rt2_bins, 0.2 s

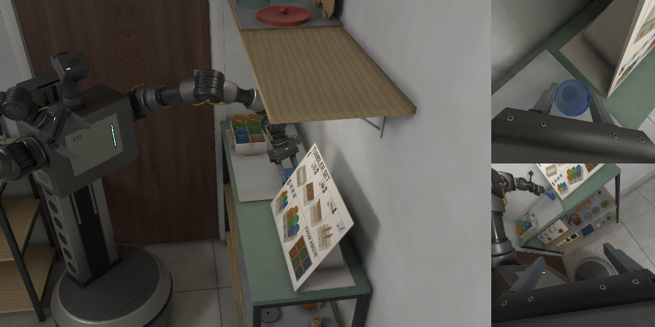R 290 -134 1203, 36 58 -73, 55 -77 -34, 110. L 662 465 907, 46 -7 -88, -16 -99 0, 57. Base. Camera 1446 -754 1964, -52 63 -57, 77 64 0

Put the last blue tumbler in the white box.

0 128 128 128 128 128 128 0 126 129 150 127 127 130 135 128 128 128
